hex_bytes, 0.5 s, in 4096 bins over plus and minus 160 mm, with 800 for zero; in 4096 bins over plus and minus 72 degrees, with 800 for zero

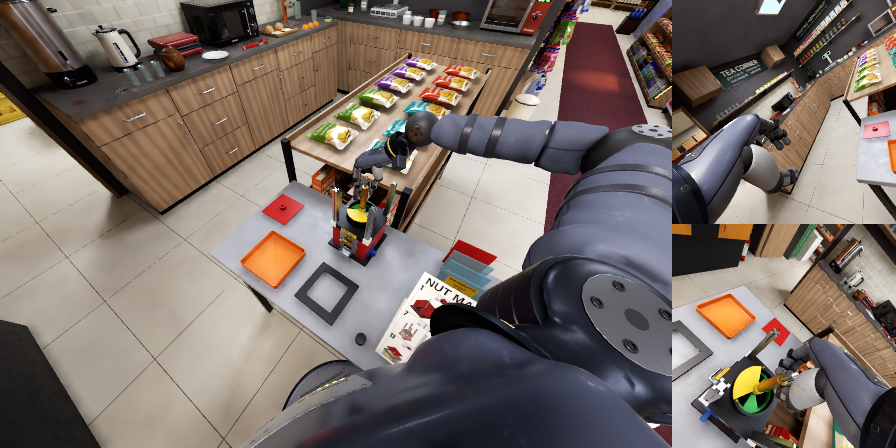R 87 455 492, 1 100 0, -91 1 41, 11, tips 14 33 124, 23 59 125, 6 59 125, -10 41 58, -21 39 53. L -514 263 125, -1 82 57, 2 57 -82, 35, tips 15 -22 124, 24 -71 125, 7 -71 125, -10 -40 66, -22 -39 59. Base. Head -27 52. Camera 737, 0 79 61, 100 0 0

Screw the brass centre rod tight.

8038088007F77FFC78FFF8027E78148008008008008008007F58107EF7FB80D7F3800800800800800800A48800800800800800800800800800800800800800800800800800800800800
